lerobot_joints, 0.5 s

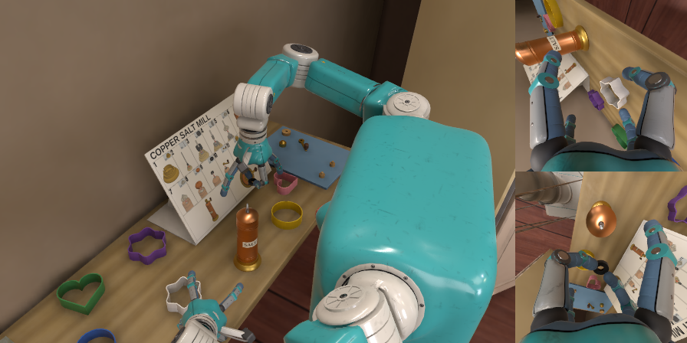R joints 87 45 -62 121 -81 98 -49, 344 -111 1047, 0 -1 -100, 80 -60 1, 16, tips 0 -15 111, 76 0 121, 0 14 111, -76 0 121. L joints 60 77 -92 136 29 -12 68, 339 145 909, 28 -77 -58, -66 28 -69, 105, tips 0 46 122, 73 0 123, 0 -73 123, -51 0 123. Torso joints 458. Base. Camera 56 627 1697, 28 -74 -62, -93 -36 1
{"right_j1.pos": 86.6, "right_j2.pos": 45.0, "right_j3.pos": -61.8, "right_j4.pos": 120.6, "right_j5.pos": -81.1, "right_j6.pos": 97.9, "right_j7.pos": -49.1, "right_grip.pos": 13, "right_thumb_x.pos": 0.0, "right_thumb_y.pos": -15.5, "right_thumb_z.pos": 111.2, "right_index_x.pos": 76.2, "right_index_y.pos": 0.0, "right_index_z.pos": 121.3, "right_middle_x.pos": 0.0, "right_middle_y.pos": 14.4, "right_middle_z.pos": 111.2, "right_ring_x.pos": -76.3, "right_ring_y.pos": 0.0, "right_ring_z.pos": 121.3, "left_j1.pos": 60.2, "left_j2.pos": 77.1, "left_j3.pos": -92.4, "left_j4.pos": 135.5, "left_j5.pos": 29.0, "left_j6.pos": -11.8, "left_j7.pos": 68.3, "left_grip.pos": 84, "left_thumb_x.pos": 0.0, "left_thumb_y.pos": 46.1, "left_thumb_z.pos": 121.9, "left_index_x.pos": 72.8, "left_index_y.pos": 0.0, "left_index_z.pos": 123.1, "left_middle_x.pos": 0.0, "left_middle_y.pos": -72.8, "left_middle_z.pos": 123.1, "left_ring_x.pos": -51.4, "left_ring_y.pos": 0.0, "left_ring_z.pos": 122.9, "t1.pos": 458.0, "forward.pos": 0.0, "left.pos": 0.0, "turn_left.pos": 0.0}

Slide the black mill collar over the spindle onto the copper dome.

{"right_j1.pos": 87.4, "right_j2.pos": 36.3, "right_j3.pos": -64.4, "right_j4.pos": 116.9, "right_j5.pos": -84.6, "right_j6.pos": 96.3, "right_j7.pos": -51.2, "right_grip.pos": 1, "right_thumb_x.pos": 0.0, "right_thumb_y.pos": -10.0, "right_thumb_z.pos": 107.5, "right_index_x.pos": 75.9, "right_index_y.pos": 0.0, "right_index_z.pos": 121.5, "right_middle_x.pos": 0.0, "right_middle_y.pos": 5.5, "right_middle_z.pos": 105.0, "right_ring_x.pos": -75.9, "right_ring_y.pos": 0.0, "right_ring_z.pos": 121.4, "left_j1.pos": 60.2, "left_j2.pos": 77.2, "left_j3.pos": -92.5, "left_j4.pos": 135.5, "left_j5.pos": 29.0, "left_j6.pos": -11.7, "left_j7.pos": 68.3, "left_grip.pos": 84, "left_thumb_x.pos": 0.0, "left_thumb_y.pos": 46.1, "left_thumb_z.pos": 121.9, "left_index_x.pos": 72.8, "left_index_y.pos": 0.0, "left_index_z.pos": 123.1, "left_middle_x.pos": 0.0, "left_middle_y.pos": -72.8, "left_middle_z.pos": 123.1, "left_ring_x.pos": -51.7, "left_ring_y.pos": 0.0, "left_ring_z.pos": 122.9, "t1.pos": 458.0, "forward.pos": 0.0, "left.pos": 0.0, "turn_left.pos": 0.0}
